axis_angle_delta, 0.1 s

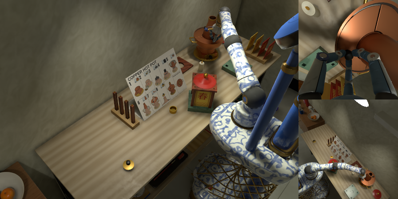R 599 -453 195, 20 -14 -97, 44 -87 21, 17, tips 0 -15 145, 15 10 145, -13 9 146. Base. Camera -229 1053 1339, 48 -48 -73, -71 -70 0

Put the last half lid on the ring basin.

position: 0.0 0.0 0.0; rotation: -0.17 -0.98 0.01 0.1; gripper: 1.3; thumb: 0.1 2.4 -1.4; index: -3.1 -1.5 -2.3; middle: 3.1 -1.7 -2.4
